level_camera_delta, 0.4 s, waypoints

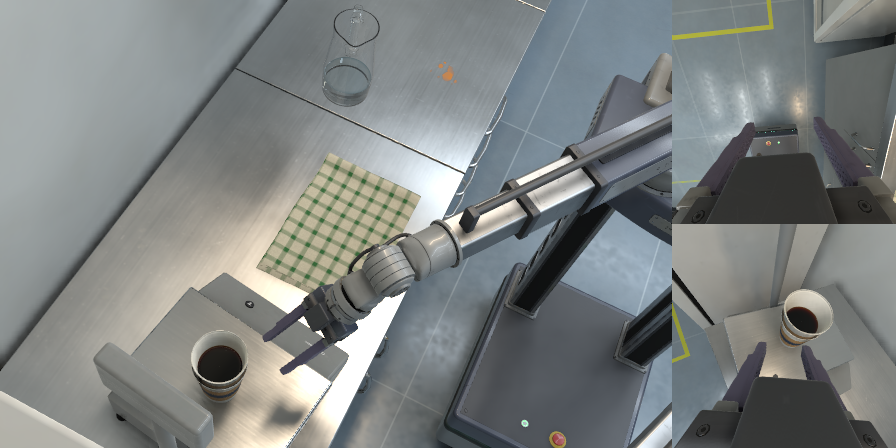R 41 1173 461, -61 75 -25, -51 -13 85, 48. L 407 1233 160, 0 100 0, -90 0 44, 80. Camera 1434, 9 85 51, 99 -11 0

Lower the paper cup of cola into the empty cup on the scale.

R566521536508502486532 L500501500500500500500
